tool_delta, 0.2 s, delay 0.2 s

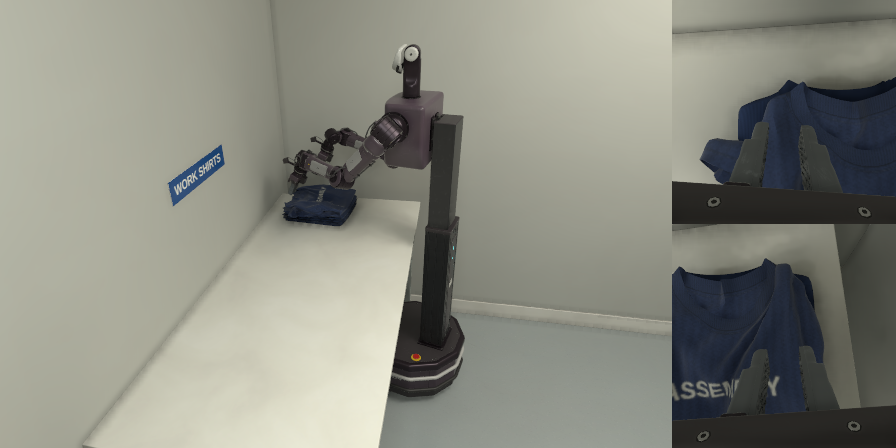R -133 907 2338, -41 91 12, 27 0 96, 24. L -262 959 2189, -39 91 16, 39 0 92, 24. Base. Camera 1909, -2 47 88, 100 4 0

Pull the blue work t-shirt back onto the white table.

R520502530502500496516 L500500500 B500500500
